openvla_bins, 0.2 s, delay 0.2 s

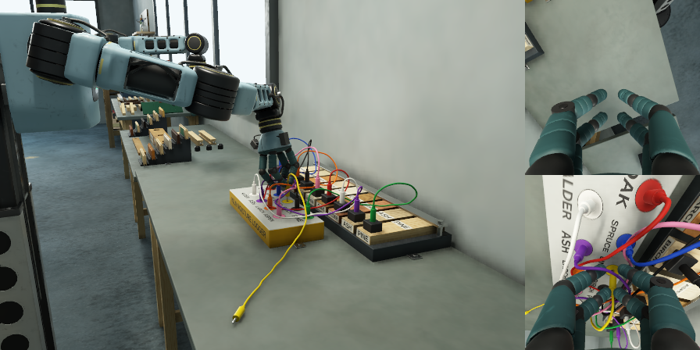R 51 18 1145, 20 98 4, 77 -18 62, 14, tips 19 -15 131, 19 15 131, -19 9 130, -19 -9 130. L -214 -214 1494, 1 98 18, -100 -1 9, 14, tips 19 15 131, 19 -15 131, -19 -15 131, -19 15 131. Base. Camera 419, -2 -96 -27

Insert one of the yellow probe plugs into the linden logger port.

128 128 128 128 128 128 32 128 128 128 128 128 128 128 128 128 128 128 128 128 128 128 128 128 128 31 128 128 128 128 128 128 128 128 128 128 128 128 128 128 128
